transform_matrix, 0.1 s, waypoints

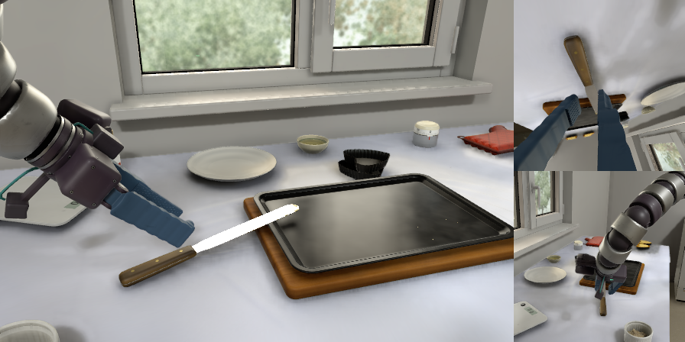R 430 417 75, 48 -49 -73, 77 63 9, 36. Camera -72 229 370, 91 11 -39, 12 -99 -1
matrix: -0.417 0.775 0.475 0.430 0.609 0.626 -0.487 0.417 -0.675 0.087 -0.733 0.075; gripper: 0.036

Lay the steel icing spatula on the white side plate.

matrix: -0.410 0.774 0.482 0.431 0.611 0.626 -0.485 0.418 -0.677 0.096 -0.730 0.073
